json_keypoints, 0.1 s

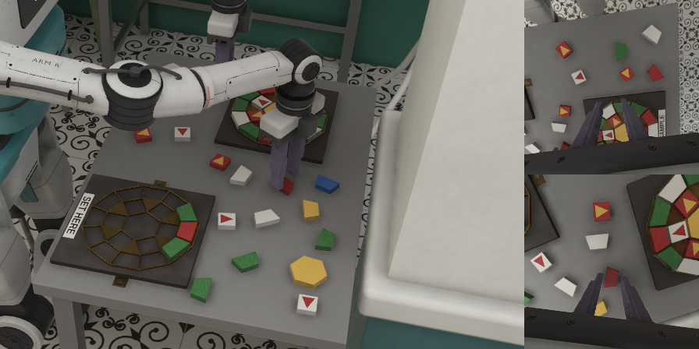R 582 -8 880, 1 0 -100, 50 87 0, 37. L 424 165 951, 0 0 -100, 0 100 0, 37. Base. Camera 655 -1116 1896, -8 73 -68, 98 18 8
{"right": {"points": [581.3, -8.2, 1000.4, 567.8, -33.0, 880.3, 596.1, 16.5, 880.4]}, "left": {"points": [423.9, 164.6, 1070.5, 424.0, 193.3, 950.5, 424.0, 136.1, 950.5]}, "base": [0.0, 0.0, 0.000]}

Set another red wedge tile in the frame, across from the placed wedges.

{"right": {"points": [581.2, -8.1, 990.6, 567.7, -33.0, 870.6, 596.1, 16.6, 870.7]}, "left": {"points": [423.8, 164.5, 1070.5, 423.8, 193.2, 950.6, 423.9, 136.0, 950.5]}}
